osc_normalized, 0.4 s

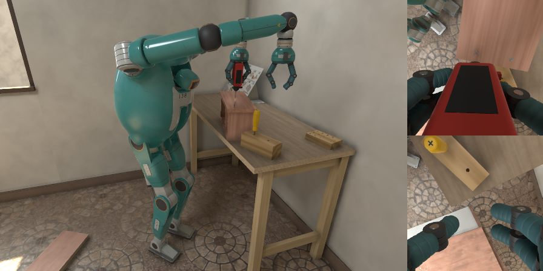R 562 38 1096, 2 1 -100, 93 37 2, 30, tips 0 -24 146, 12 23 147, -12 23 147. L 345 133 1077, -3 -3 -100, 81 59 -4, 35, tips 0 25 144, 12 -27 146, -12 -26 146. Base. Camera 729 -1020 1325, -40 82 -41, 90 44 1

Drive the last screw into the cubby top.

[0.000, 0.000, 0.000, 0.000, 0.000, 0.000, 0.51, 0.000, 0.000, 0.000, 0.000, 0.000, 0.000, 0.000, 0.000, 0.000, 0.004, 0.001, -0.010, 0.000, 0.000, 0.000, 0.69, 0.000, 0.000, 0.000, 0.000, 0.000, 0.000, 0.000, 0.000, 0.000, 0.000, 0.000, 0.000]
